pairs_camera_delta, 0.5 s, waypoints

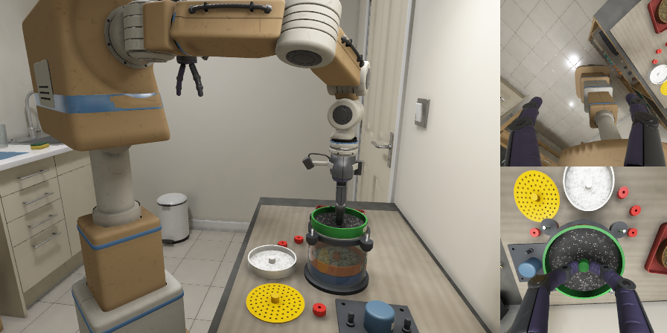R 206 114 725, 1 97 26, 25 -25 93, 12, tips 0 -15 146, 0 14 146. L -214 -261 1095, 1 97 25, 65 18 -73, 126, tips 0 75 146, 0 -74 147. Base. Camera 467, -2 -97 -25

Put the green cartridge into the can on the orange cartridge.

R: position x=+0 y=+56 z=+14 rotation rx=+0.0 ry=+0.0 rz=-0.1 grip=-12 thumb thumb_x=+0 thumb_y=+10 thumb_z=-5 index index_x=+0 index_y=-15 index_z=-7 | L: position x=+0 y=+0 z=+0 | base forward=+0 left=+0 turn_left=+0.0
